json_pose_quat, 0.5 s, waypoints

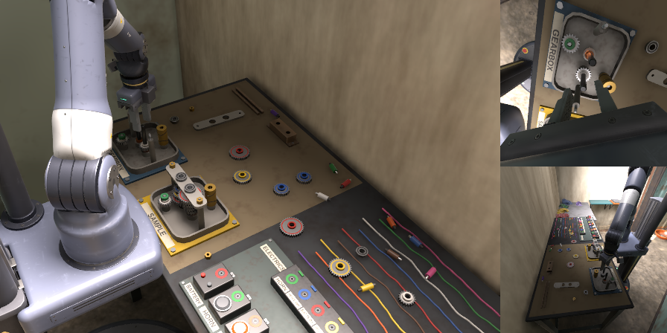R 294 322 123, 0 0 -100, 82 57 0, 39. Base. Camera -48 -752 939, 40 63 -67, 85 -53 1
{"arm": {"position": [0.294, 0.322, 0.123], "rotation": [0.000, -0.465, -0.885, -0.001], "gripper": 0.039}, "base": [0.000, 0.000, 0.000]}

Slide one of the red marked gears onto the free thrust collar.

{"arm": {"position": [0.343, 0.296, 0.144], "rotation": [0.000, -0.458, -0.889, -0.001], "gripper": 0.069}}
